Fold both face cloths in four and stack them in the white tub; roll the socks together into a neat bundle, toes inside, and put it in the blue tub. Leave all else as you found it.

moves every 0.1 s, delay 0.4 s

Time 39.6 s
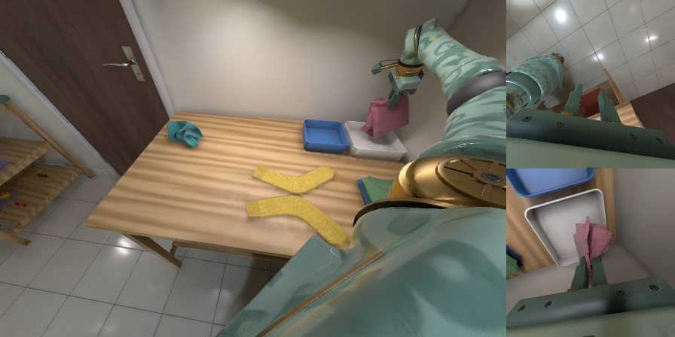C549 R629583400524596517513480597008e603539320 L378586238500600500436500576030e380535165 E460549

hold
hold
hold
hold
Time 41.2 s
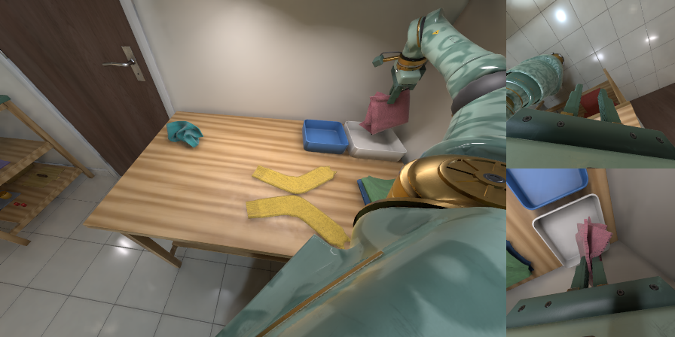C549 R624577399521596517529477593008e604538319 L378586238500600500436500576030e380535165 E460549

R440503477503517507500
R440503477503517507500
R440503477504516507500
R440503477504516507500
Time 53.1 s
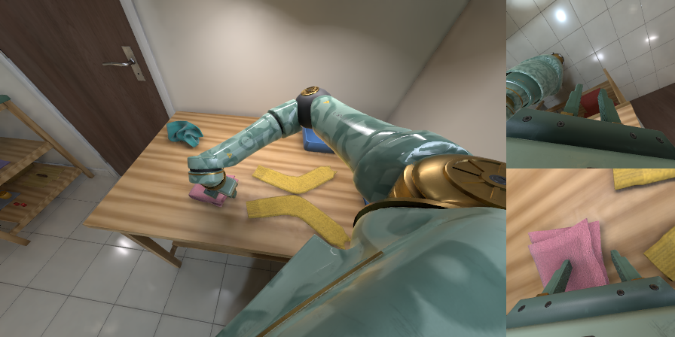C549 R473626331502594534592512462073e535554341 L378586238500600500436500576030e380535165 E460549

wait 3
R501502500500500499460
R501502500500500499460
R501502500499499499460
R503503499499500499490
R503504499499500499490
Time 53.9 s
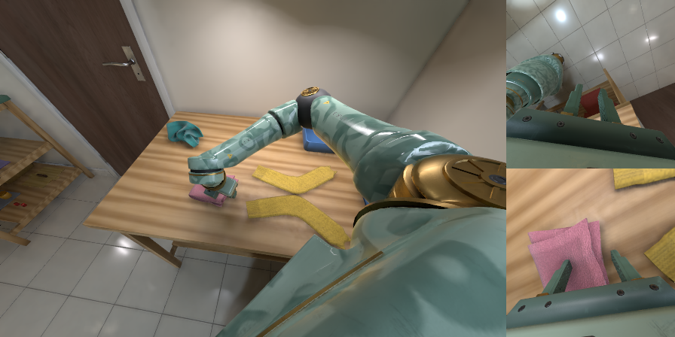C549 R473626331501594535592513462073e535554341 L378586238500600500436500576030e380535165 E460549

R503504499499500498490
R503504499499500498490
R502504499499500499490
R503504500499500499492
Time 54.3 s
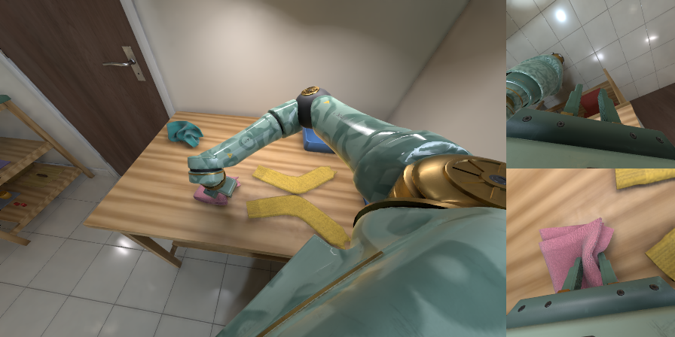C549 R472626331501594535591514462021e535554341 L378586238500600500436500576030e380535165 E460549

R503503500500500499492
R503503500500500498493
R502504499499500498493
R502504499499500499494
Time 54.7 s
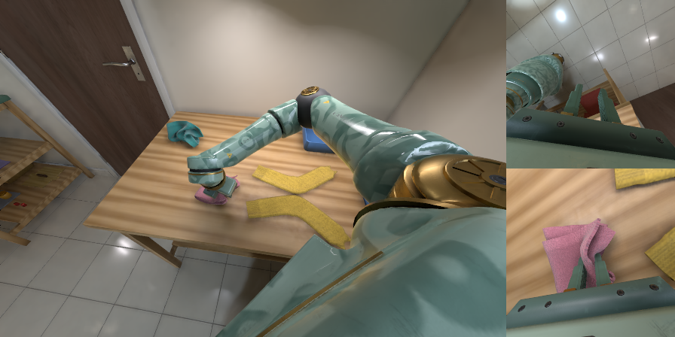C549 R472626331501594535592513462013e535554341 L378586238500600500436500576030e380535165 E460549

R503503500
hold
hold
hold
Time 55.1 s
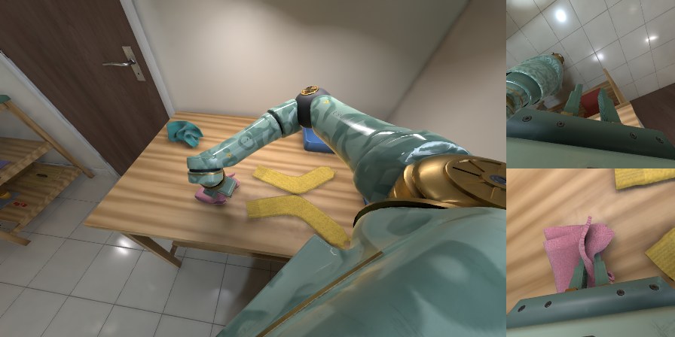C549 R472626331501594535592513462013e534554341 L378586238500600500436500576030e380535165 E460549

hold
R496489502e493486501
R490477505e489477501
R485466508e488474500
R483457509500500499500e490473500
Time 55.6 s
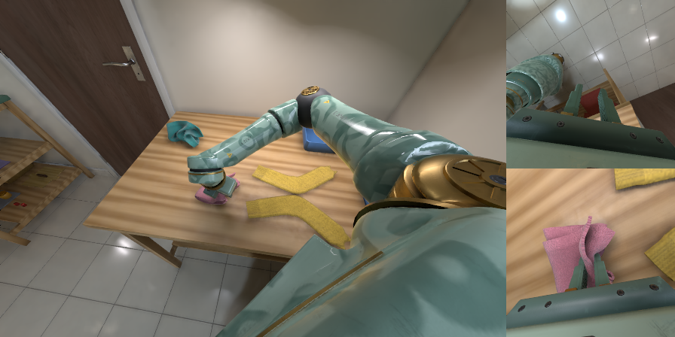C549 R472625331501594535592513462013e535554341 L378586238500600500436500576030e380535165 E460549

R484452509
R486452509
R488452509
R490454508500501500500
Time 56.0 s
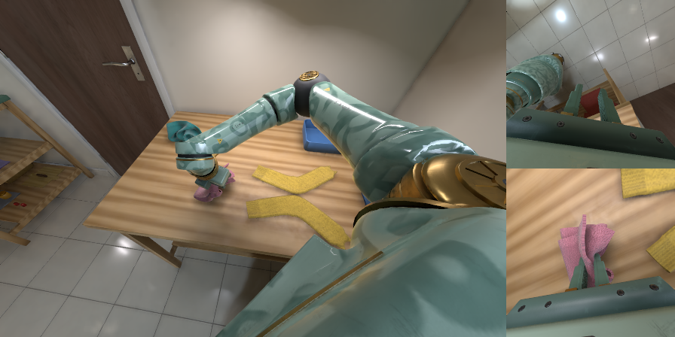C549 R468615333502594534592512462012e532546342 L378586238500600500436500576030e380534165 E460549

R493461507
R495472505
R497485503
hold
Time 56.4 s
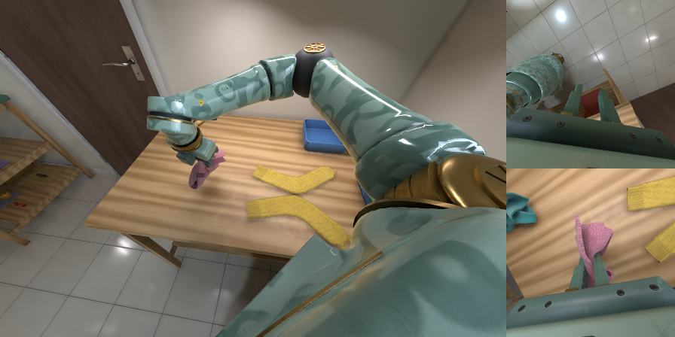C549 R461591337503594534592511462012e528531340 L378586238500600500436500576030e380535165 E460549

hold
hold
hold
hold
